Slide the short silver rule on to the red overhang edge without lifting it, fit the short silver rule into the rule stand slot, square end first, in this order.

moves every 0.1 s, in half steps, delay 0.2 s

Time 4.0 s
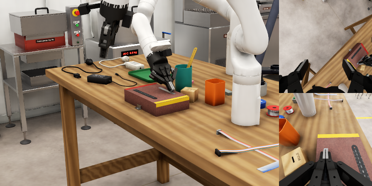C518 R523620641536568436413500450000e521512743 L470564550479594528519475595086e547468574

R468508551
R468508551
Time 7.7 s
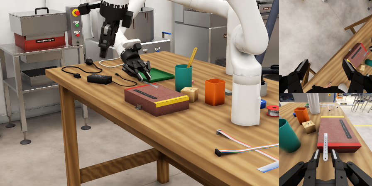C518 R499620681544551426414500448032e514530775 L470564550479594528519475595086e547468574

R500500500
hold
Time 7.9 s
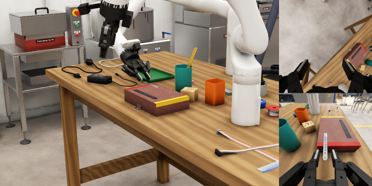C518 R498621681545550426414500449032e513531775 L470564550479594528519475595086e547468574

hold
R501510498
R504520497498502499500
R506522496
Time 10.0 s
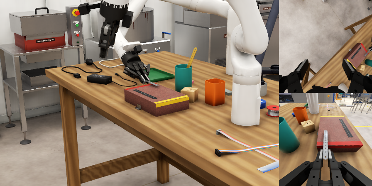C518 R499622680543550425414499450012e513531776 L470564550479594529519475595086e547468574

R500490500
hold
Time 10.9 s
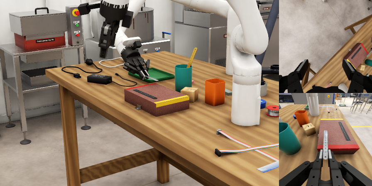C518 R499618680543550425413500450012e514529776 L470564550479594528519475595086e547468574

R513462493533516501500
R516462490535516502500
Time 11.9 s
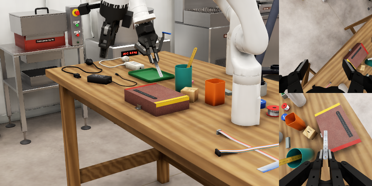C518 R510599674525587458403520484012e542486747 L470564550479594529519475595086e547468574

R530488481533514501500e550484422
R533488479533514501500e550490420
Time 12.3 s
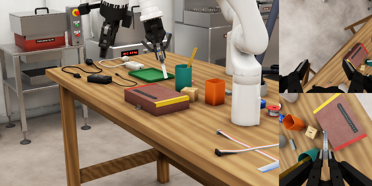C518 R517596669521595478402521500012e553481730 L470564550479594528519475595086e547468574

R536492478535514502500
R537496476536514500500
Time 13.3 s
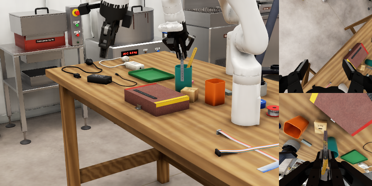C518 R537593657520592534408506539012e566494691 L470564550479594528519475595086e547468574

R522528488
R509522496
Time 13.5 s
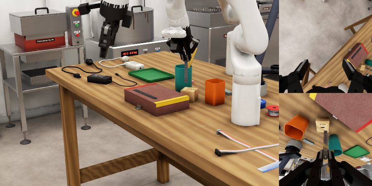C518 R541595655522588543410501544012e566501684 L470564550479594528519475595086e547468574

R504514496
hold
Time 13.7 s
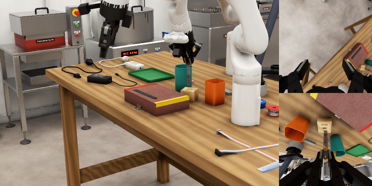C518 R542597654523587545411500545012e567505680 L470564550479594528519475595086e547468574

hold
hold
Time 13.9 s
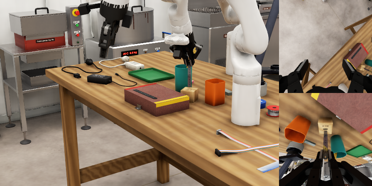C518 R542599653523587544411501545012e567505680 L470564550479594528519475595086e547468574

R502500501
hold
hold
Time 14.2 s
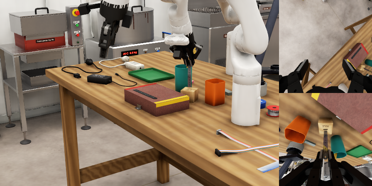C518 R542599653523587544411501545012e566505680 L470564550479594528519475595086e547468574

hold
R500506500
R500510500502500501500
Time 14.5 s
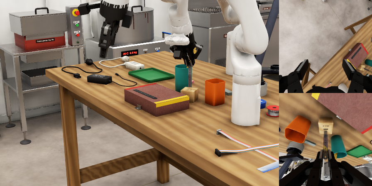C518 R543599654523587544411501545012e567505680 L470564550479594529519475595086e547468574

R500510500
R501506498
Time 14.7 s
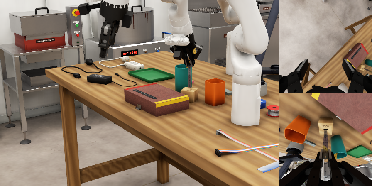C518 R543599654523587544411501545012e567505680 L470564550479594529519475595086e547468574

R500504500
R500506500
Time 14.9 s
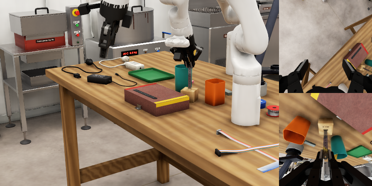C518 R543600654523586545411500545012e566506679 L470564550479594529519475595086e547468574

R500506500
R500506500
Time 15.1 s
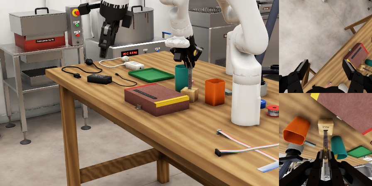C518 R543601654523586545411500545012e567506679 L470564550479594528519475595086e547468574

hold
hold
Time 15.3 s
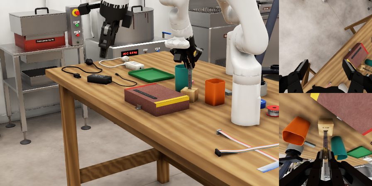C518 R543602653523586545411500545012e566507679 L470564550479594529519475595086e547468574

hold
R500506500
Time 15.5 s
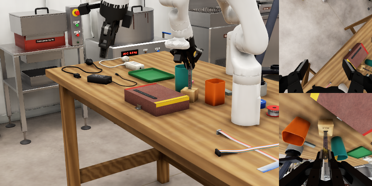C518 R543602653523586545411500545012e566507679 L470564550479594529519475595086e547468574

R500512500
R499518502
R499522502
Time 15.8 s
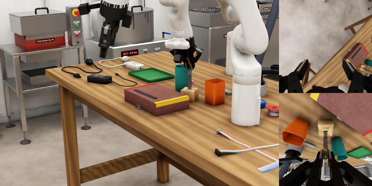C518 R543602653523586545411500545012e566507679 L470564550479594528519475595086e547468574

R500522500
R500520500
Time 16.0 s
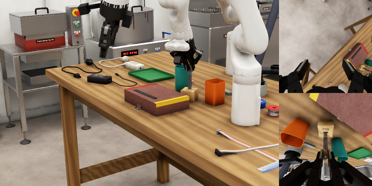C518 R543604654523586545411500545012e566507678 L470564550479594528519475595086e547468574

R500516500
R500512500
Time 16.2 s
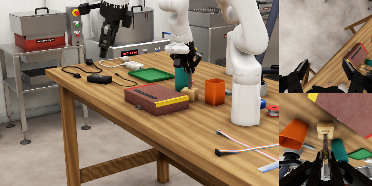C518 R543607654523586545411500545012e566508678 L470564550479594528519475595086e547468574

R501508498
R501506498
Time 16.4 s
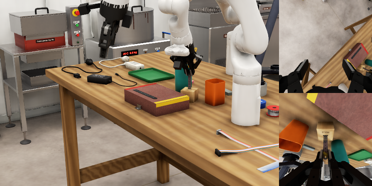C518 R543609654523586545411500545012e565509677 L470564550479594529519475595086e547468574

hold
hold
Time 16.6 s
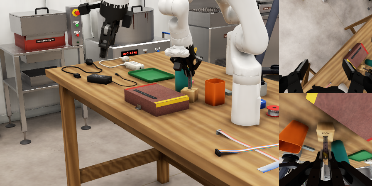C518 R543609654523586545411500545012e565509677 L470564550479594528519475595086e547468574

R500502500500500500520
hold
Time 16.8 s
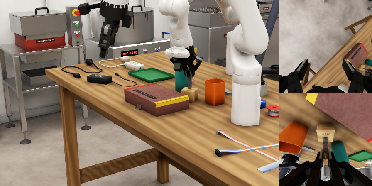C518 R543610653523586545411500545012e565510677 L470564550479594528519475595086e547468574

hold
hold
hold
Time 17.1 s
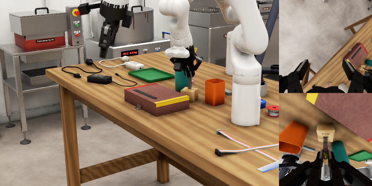C518 R543610653523586545411500545013e565510677 L470564550479594528519475595086e547468574

hold
R499486502
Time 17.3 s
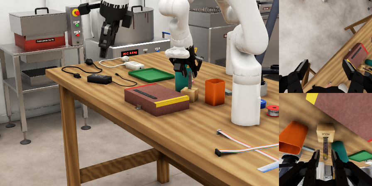C518 R543610653523586545411500545032e565510677 L470564550479594528519475595086e547468574

R501466503
R501440503495500502500
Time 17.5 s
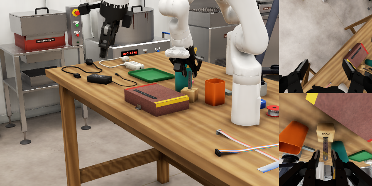C518 R543610653523586545411500545032e565510677 L470564550479594529519475595086e547468574

R504422504489500504500
R508416511485500508540e539420551
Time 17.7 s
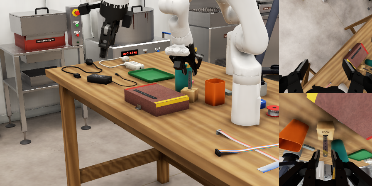C518 R543607654523586545411500545032e566508678 L470564550479594529519475595086e547468574

R513422518484500510540
R518434522482500509540
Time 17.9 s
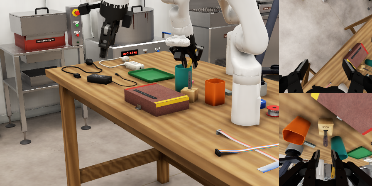C518 R543598654522588542411501545032e568501682 L470564550479594529519475595086e547468574

R516446526485500508540
R514464521490500506530
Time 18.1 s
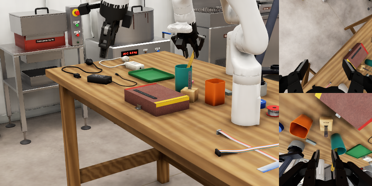C518 R544592656519591537411500545032e573492689 L470564550479594529519475595086e547468574

hold
R501496503
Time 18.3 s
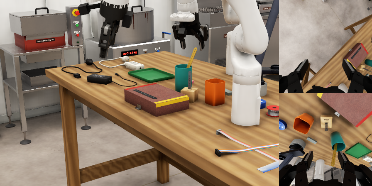C518 R546585658516594531411500545066e577484696 L470564550479594529519475595086e547468574

hold
hold
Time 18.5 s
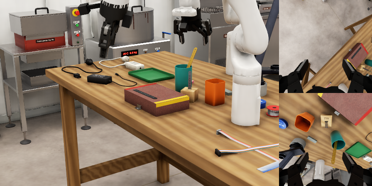C518 R547582660514595528411500545085e579481699 L470564550479594529519475595086e547468574

hold
hold
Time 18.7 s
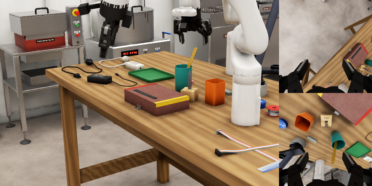C518 R547581660514595528411500545085e579481699 L470564550479594529519475595086e547468574

hold
hold
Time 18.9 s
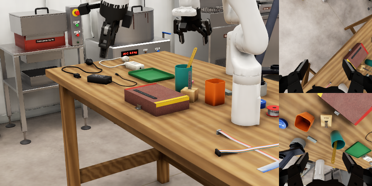C518 R547581660514595528411500545085e579481699 L470564550479594529519475595086e547468574

hold
hold
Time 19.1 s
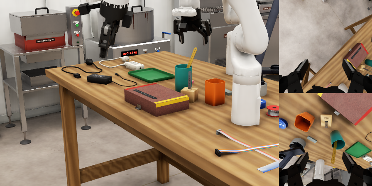C518 R547581660514595528411500545085e579482699 L470564550479594529519475595086e547468574

hold
hold
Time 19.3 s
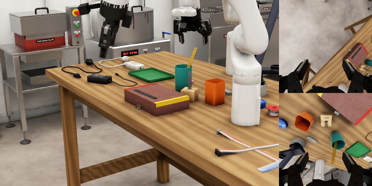C518 R547581660514595528411500545085e579482699 L470564550479594528519475595086e547468574

hold
hold
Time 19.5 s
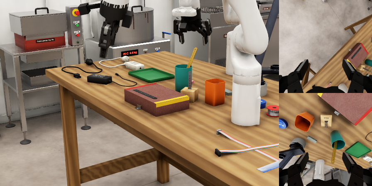C518 R547581660514595528411500545085e579482699 L470564550479594528519475595086e547468574

done
